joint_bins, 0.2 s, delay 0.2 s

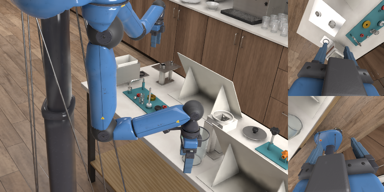R joints 0 -6 118 0 -113 0, 389 -214 182, 0 0 -100, 0 -100 0, 94. L joints 67 44 62 0 -105 -92, 317 759 269, 0 0 -100, -43 -90 0, 56. Torso joints 817. Base. Camera 151 -1296 1067, 5 87 -49, 100 -2 6

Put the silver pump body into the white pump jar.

128 128 128 128 128 128 255 122 136 117 126 132 107 152 128 128 128 128
